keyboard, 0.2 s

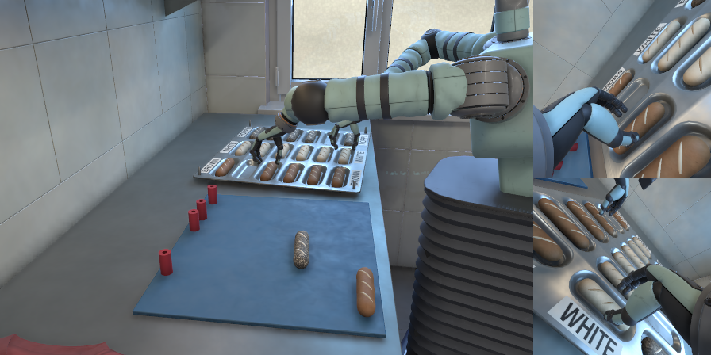R 239 462 1351, 0 100 0, -97 0 23, 41, tips 13 12 104, 18 65 105, 3 66 105. L 1 461 1233, 1 100 0, 97 -1 -24, 39, tips 13 -14 104, 18 -65 105, 3 -66 105. Base. Camera 1270, 0 39 92, 100 1 0

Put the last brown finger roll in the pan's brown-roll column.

R> r29 middle 0 -1 0 L> r29
